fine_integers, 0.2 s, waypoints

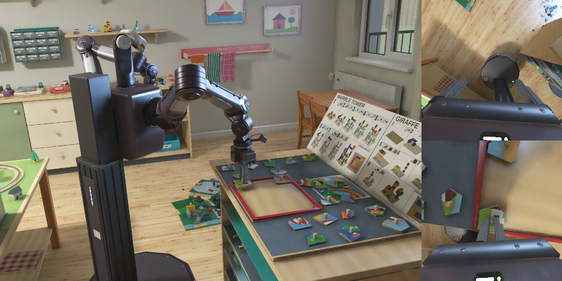R 222 -448 53, 0 0 -100, -36 -93 0, 11. L 283 138 205, 0 0 -100, 0 -100 0, 110. Base. Camera -858 -1286 667, 70 64 -32, 67 -74 -4
22192,-44844,5267,-30881,5695,-70,1068,28285,13799,20483,-31411,-1,12,11000,0,0,0

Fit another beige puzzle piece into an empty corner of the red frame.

22271,-44815,4802,-30839,5891,-89,0,28270,13801,20478,-31401,2,19,11000,-32,-43,-2
